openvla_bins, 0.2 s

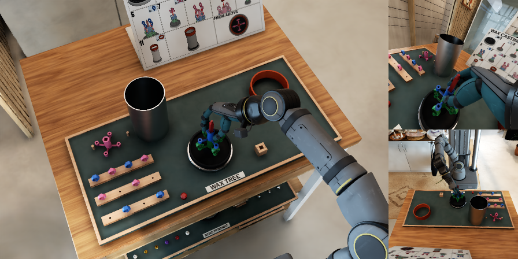R 42 5 953, -32 67 67, -61 -69 39, 22, tips 13 22 105, 21 56 105, 6 57 105. Base. Camera 968, -1 -47 -88

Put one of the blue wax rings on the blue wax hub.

130 122 119 130 127 125 68 128 128 128 127 129 128 128 128 128 128 128 128
